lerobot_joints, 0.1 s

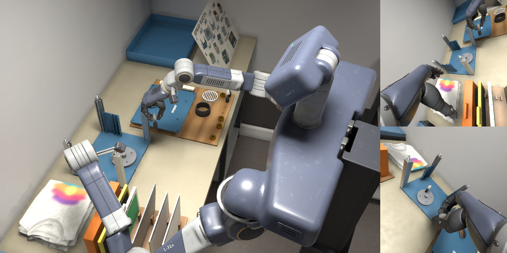R joints 44 62 -70 86 54 -69 8, 585 -173 999, 0 0 -100, 90 43 0, 11, tips 15 33 124, 23 57 125, 6 60 125, -10 43 56, -22 42 51. L joints 41 65 -53 85 65 -84 -11, 571 188 1082, 0 0 -100, -77 63 0, 96, tips 15 12 123, 21 -106 124, 4 -106 125, -13 -107 122, -28 -104 102. Torso joints 646. Base. Camera -48 700 2055, 34 -61 -72, -88 -48 0
{"right_j1.pos": 43.8, "right_j2.pos": 61.6, "right_j3.pos": -69.9, "right_j4.pos": 86.1, "right_j5.pos": 54.3, "right_j6.pos": -69.0, "right_j7.pos": 7.7, "right_grip.pos": 11, "right_thumb_x.pos": 14.7, "right_thumb_y.pos": 32.6, "right_thumb_z.pos": 124.2, "right_index_x.pos": 23.4, "right_index_y.pos": 56.5, "right_index_z.pos": 125.3, "right_middle_x.pos": 6.4, "right_middle_y.pos": 59.7, "right_middle_z.pos": 124.9, "right_ring_x.pos": -10.3, "right_ring_y.pos": 43.0, "right_ring_z.pos": 56.2, "right_little_x.pos": -21.9, "right_little_y.pos": 41.5, "right_little_z.pos": 50.6, "left_j1.pos": 41.4, "left_j2.pos": 65.2, "left_j3.pos": -53.1, "left_j4.pos": 85.0, "left_j5.pos": 65.3, "left_j6.pos": -84.3, "left_j7.pos": -11.4, "left_grip.pos": 100, "left_thumb_x.pos": 15.0, "left_thumb_y.pos": 12.0, "left_thumb_z.pos": 123.1, "left_index_x.pos": 21.1, "left_index_y.pos": -105.6, "left_index_z.pos": 124.2, "left_middle_x.pos": 4.0, "left_middle_y.pos": -106.2, "left_middle_z.pos": 125.3, "left_ring_x.pos": -12.6, "left_ring_y.pos": -106.9, "left_ring_z.pos": 121.5, "left_little_x.pos": -28.1, "left_little_y.pos": -104.4, "left_little_z.pos": 102.2, "t1.pos": 645.6, "forward.pos": 0.0, "left.pos": 0.0, "turn_left.pos": 0.0}

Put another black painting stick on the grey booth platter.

{"right_j1.pos": 34.7, "right_j2.pos": 63.5, "right_j3.pos": -69.3, "right_j4.pos": 79.3, "right_j5.pos": 52.0, "right_j6.pos": -66.5, "right_j7.pos": 11.9, "right_grip.pos": 0, "right_thumb_x.pos": 14.7, "right_thumb_y.pos": 42.1, "right_thumb_z.pos": 121.7, "right_index_x.pos": 22.9, "right_index_y.pos": 53.0, "right_index_z.pos": 124.3, "right_middle_x.pos": 5.4, "right_middle_y.pos": 53.2, "right_middle_z.pos": 121.9, "right_ring_x.pos": -10.7, "right_ring_y.pos": 42.5, "right_ring_z.pos": 56.0, "right_little_x.pos": -21.2, "right_little_y.pos": 40.7, "right_little_z.pos": 51.3, "left_j1.pos": 41.4, "left_j2.pos": 65.1, "left_j3.pos": -53.1, "left_j4.pos": 85.1, "left_j5.pos": 65.3, "left_j6.pos": -84.2, "left_j7.pos": -11.5, "left_grip.pos": 100, "left_thumb_x.pos": 15.0, "left_thumb_y.pos": 12.0, "left_thumb_z.pos": 123.1, "left_index_x.pos": 21.1, "left_index_y.pos": -105.6, "left_index_z.pos": 124.2, "left_middle_x.pos": 4.0, "left_middle_y.pos": -106.2, "left_middle_z.pos": 125.3, "left_ring_x.pos": -12.6, "left_ring_y.pos": -106.9, "left_ring_z.pos": 121.5, "left_little_x.pos": -28.2, "left_little_y.pos": -104.4, "left_little_z.pos": 102.2, "t1.pos": 646.1, "forward.pos": 0.0, "left.pos": 0.0, "turn_left.pos": 0.0}
